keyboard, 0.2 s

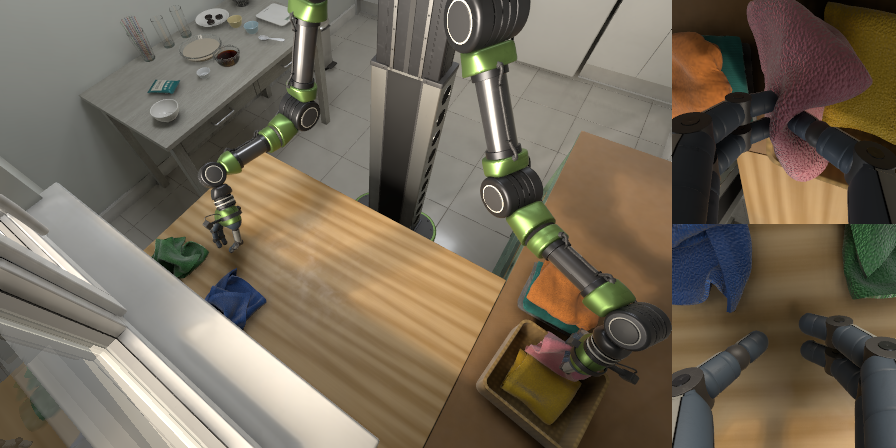R -418 963 532, -27 88 -39, -83 -1 55, 23, tips 0 -21 145, 12 20 146, -12 20 146. L 498 895 179, 22 94 24, -64 33 -70, 5, tips 0 9 142, 12 -13 145, -12 -13 146. Base. Camera 1833, -6 85 53, 100 7 0

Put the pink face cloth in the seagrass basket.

L> a8 f7 s8 k1 j1 x5
